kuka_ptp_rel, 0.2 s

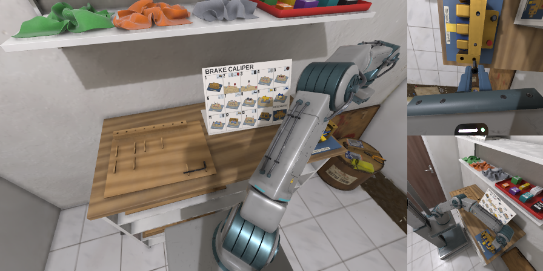R joints 46 44 -29 60 21 81 -171, 378 -547 157, 1 0 -100, 98 17 1, 12. Torso joints 462. Base. Head -15 49. Camera -1 129 611, 64 -17 -75, -26 -96 0

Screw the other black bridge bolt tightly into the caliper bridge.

PTP_REL {A1 0.07, A2 -0.34, A3 0.12, A4 0.96, A5 0.20, A6 -0.57, A7 -0.35}
GRIP(0.4)
